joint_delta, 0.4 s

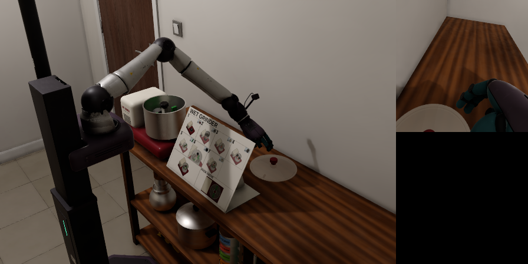R joints -8 73 -39 76 -15 20 127, 659 -281 154, 45 -12 -88, -25 -97 0, 52, tips 15 13 124, 24 80 125, 6 81 126, -10 40 66, -21 39 59. Torso joints 836. Base. Camera -463 -1245 1054, 54 68 -50, 77 -63 -3

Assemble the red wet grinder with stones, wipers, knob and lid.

R519563506424512518513501t500500500i500500500m500500500r500500500l500500500 B500500500
